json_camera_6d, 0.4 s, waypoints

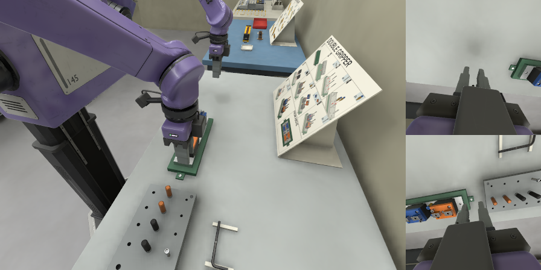R -42 46 455, 1 72 69, -23 68 -70, 24. L 59 -262 796, 0 74 68, -27 65 -71, 21. Base. Camera 471, 0 -73 -68
{"right": {"position": [-0.042, 0.046, 0.455], "rotation": [0.973, 0.153, -0.172, -0.230, 0.675, -0.701], "gripper": 0.024}, "left": {"position": [0.059, -0.262, 0.796], "rotation": [0.964, 0.179, -0.199, -0.268, 0.654, -0.708], "gripper": 0.021}, "base": [0.000, 0.000, 0.000]}

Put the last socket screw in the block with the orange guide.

{"right": {"position": [-0.078, 0.169, 0.338], "rotation": [0.971, 0.161, -0.176, -0.239, 0.662, -0.710], "gripper": 0.024}, "left": {"position": [0.059, -0.262, 0.796], "rotation": [0.964, 0.178, -0.200, -0.267, 0.655, -0.707], "gripper": 0.021}, "base": [0.000, 0.000, 0.000]}
